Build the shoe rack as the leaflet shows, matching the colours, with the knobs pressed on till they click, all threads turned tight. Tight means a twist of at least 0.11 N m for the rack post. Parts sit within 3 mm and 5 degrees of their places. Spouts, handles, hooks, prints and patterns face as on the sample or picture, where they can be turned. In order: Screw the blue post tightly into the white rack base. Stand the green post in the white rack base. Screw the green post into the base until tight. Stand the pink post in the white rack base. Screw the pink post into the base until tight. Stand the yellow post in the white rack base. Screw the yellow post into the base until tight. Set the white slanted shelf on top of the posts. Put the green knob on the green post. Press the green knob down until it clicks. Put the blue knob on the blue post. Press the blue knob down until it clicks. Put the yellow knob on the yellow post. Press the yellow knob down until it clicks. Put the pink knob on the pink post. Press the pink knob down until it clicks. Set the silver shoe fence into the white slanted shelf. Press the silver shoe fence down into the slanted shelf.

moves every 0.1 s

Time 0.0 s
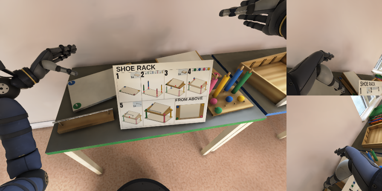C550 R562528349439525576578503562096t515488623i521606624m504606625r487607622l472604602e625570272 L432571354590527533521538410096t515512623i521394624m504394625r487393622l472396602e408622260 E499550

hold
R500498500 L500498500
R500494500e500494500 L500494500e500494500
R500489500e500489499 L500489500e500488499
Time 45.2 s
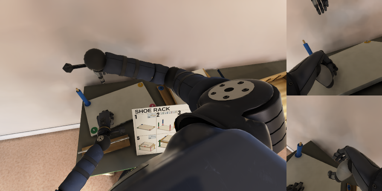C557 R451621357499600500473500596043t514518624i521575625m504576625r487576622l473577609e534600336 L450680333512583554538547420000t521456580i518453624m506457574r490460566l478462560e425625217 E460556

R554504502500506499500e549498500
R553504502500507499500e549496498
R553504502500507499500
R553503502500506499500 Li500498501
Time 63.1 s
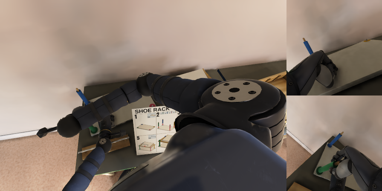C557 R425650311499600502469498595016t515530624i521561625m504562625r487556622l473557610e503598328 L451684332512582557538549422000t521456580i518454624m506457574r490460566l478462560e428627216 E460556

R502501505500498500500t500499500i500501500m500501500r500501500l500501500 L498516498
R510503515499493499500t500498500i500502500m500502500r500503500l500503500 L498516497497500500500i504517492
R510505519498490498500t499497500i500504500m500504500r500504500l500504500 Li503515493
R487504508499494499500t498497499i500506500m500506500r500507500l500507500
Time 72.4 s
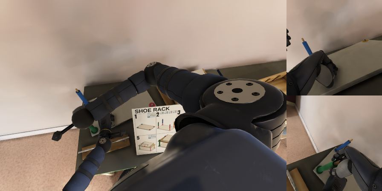C557 R426651311500600500433500574021t516529625i521566626m504565625r487566622l472568609e511593336 L450684333512582557538549422000t521456580i517453624m506457574r490460566l478462560e428627217 E460556

Rt499503500i500494500m500495500r500495500l500495500
Rt499500499i500499499m500495500r500494500l500494500 Li500506497
Rm500495500r500494500l500495500
Rt500511497i499492498m500499499r500494500l500494500
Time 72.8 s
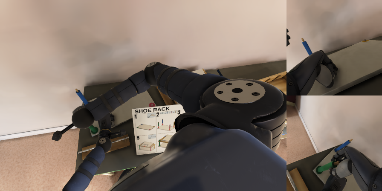C557 R426651311500600500433499574019t515528625i521564626m504560626r487559622l472561609e511593336 L450684333512582557538549422000t521456580i517454624m506457574r490460566l478462560e428627217 E460556

R499501501500501500500t502525492i499485496m500496497
R499501501500503500500t503530489i499483495m500494497 Li500505498
R499501502499506500500i499483494m500493497 Li500504498
R499501503499508500500i499482494 Li500504498
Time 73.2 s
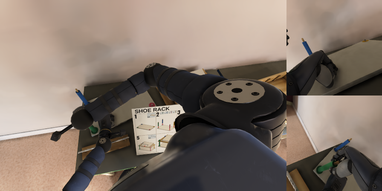C557 R426651311499600500437500578015t514532624i521563626m503561625r487555622l472557609e510594335 L450684333512582557538549422000t521456580i517453624m506457574r490460566l478462560e428627217 E460556

R499501503500510499500t504528489m501492496 Li500503498
R499501503500512499500t505531487i499480493m501491496
R499501503500514500500t506534484i498478491m501490495 Li499502499
R499501503500516500500t508536483i497478491e489505491
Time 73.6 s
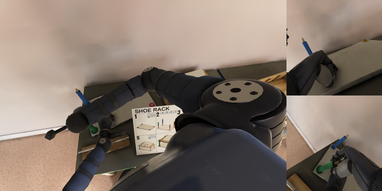C557 R426651311500600500449500586014t513532624i523562626m504561625r487555622l472557609e507596332 L450684333512582557538549422000t521456580i517453624m506457574r490460566l478462560e428627217 E460556

R499501502500517500500 Li499501499
R499501503500517499500 Li499501499
R500501503499517499500t512536483m501489495 Li499500500
R501501503499517499500t514535484 Li498499500
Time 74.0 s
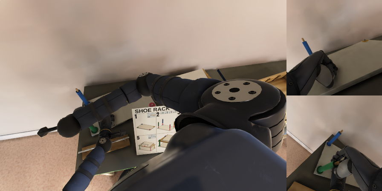C557 R426651311500600500475500597014t508533623i521561626m504562625r487555622l472557609e502599327 L451684333512582557538549422000t521456580i517452625m506457574r490460566l478462560e428627217 E460556

R501501503500517499500
R501501502500517499500t518534485i499480492e489503489
R501501502500517500500 Li498500500
R501501502499516500500t521534485m500487495
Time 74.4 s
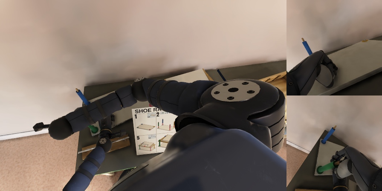C557 R426651311499600501499499600012t505534623i524559626m505563625r487555622l472557609e498601322 L451684332512582557538549421000t521456580i517450625m506457574r490460566l478462560e428627217 E460556

R500501502499510499500t522533485
Rt523531485 Li499502499
Rt523530486i495482492 Li499504498
Rt523529487m501488495 Li499504498
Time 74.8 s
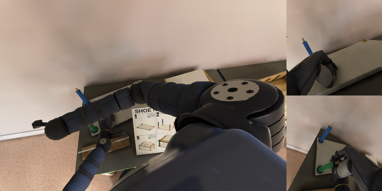C557 R426651311500600500508500600011t507535623i525559626m504562626r487555622l472557609e497601321 L451684332512581557538549422000t521456580i516448626m506457574r490460566l478462560e428627217 E460556

Rt522528488 Li499503498
Re504512491 Li500505498
Re509523480 Li500506498
Re510526474 Li500507498
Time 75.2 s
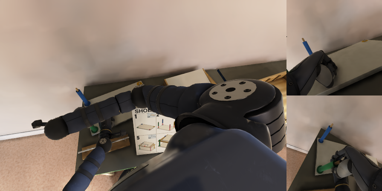C557 R426651311500600500507500600012t508534623i524560626m504563626r487555622l472557609e498606316 L451684332512581557538549422000t521456580i516447625m506457574r490460566l478462560e428627217 E460556

R500501501e509525471 Li500508498
Re507524469
R500501501500501500500e506522467
Re505519465 Li501509497
